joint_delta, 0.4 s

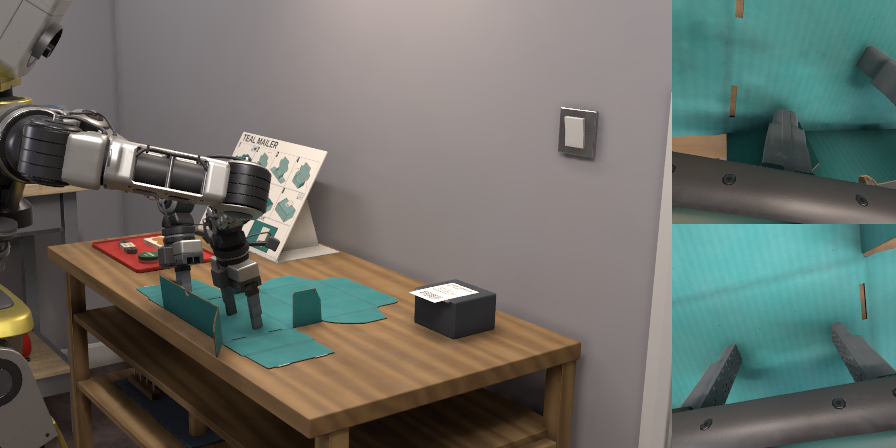R joints 77 26 -106 93 -114 66 -105, 457 -85 816, 18 0 -98, 1 -100 0, 90. L joints 80 29 -111 97 -90 50 -114, 391 37 824, -8 -32 -94, 0 -95 32, 0. Torso joints 441. Base. Camera -422 -1635 1423, 56 79 -23, 82 -58 1

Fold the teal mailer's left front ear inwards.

R486495491484494486490501 L506502506484516514478500 T499 B500500500
